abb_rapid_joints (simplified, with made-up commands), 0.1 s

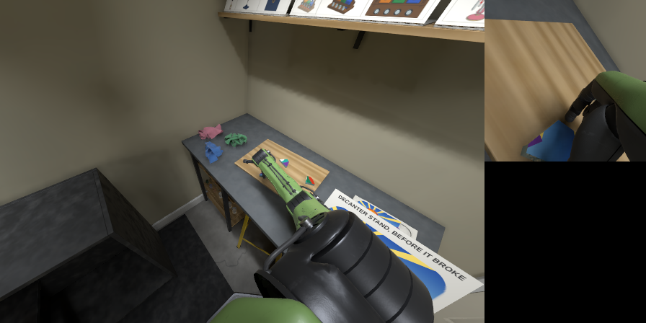R joints 18 36 67 -71 51, 491 -551 36, -13 -7 -99, 48 -88 0, 41, tips 15 9 124, 15 85 125, 7 44 74, -10 40 66. Torso joints 790. Base. Head -40 45. Camera 112 -58 730, 54 -45 -71, -64 -77 0
MoveAbsJ [17.7,36.0,67.3,-71.0,51.2], v10, fine, tool0;
g_MoveTo 40.9;
Set_thumb [15.3,8.5,124.1];
Set_index [14.9,85.0,125.1];
Set_middle [6.5,43.9,73.7];
Set_ring [-9.8,39.8,65.7];
Set_torso [789.7];
Set_base [0.0,0.0,0.0];
Set_head [-40.0,45.0];

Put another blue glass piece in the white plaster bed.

MoveAbsJ [17.8,35.7,66.1,-69.9,51.5], v60, fine, tool0;
g_MoveTo 40.8;
Set_thumb [15.4,8.2,124.1];
Set_index [14.9,85.2,125.1];
Set_middle [6.5,43.9,73.8];
Set_ring [-9.9,39.8,65.8];
Set_head [-39.8,45.0];
